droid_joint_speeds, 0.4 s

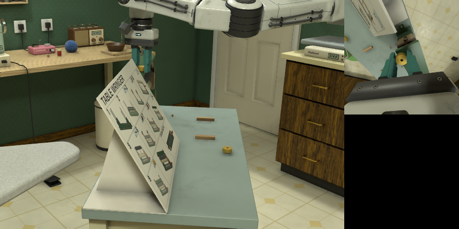R joints -64 82 75 61 -75 -99 82, 854 315 224, 0 0 -100, 98 22 0, 27. Torso joints 450. Base. Camera 77 1376 517, 50 -80 -32, -84 -53 2

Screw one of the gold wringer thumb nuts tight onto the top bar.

[0.00, 0.01, 0.01, -0.01, -0.01, 0.00, 0.70, 1.00, 0.000, 0.000, 0.000, 0.000]
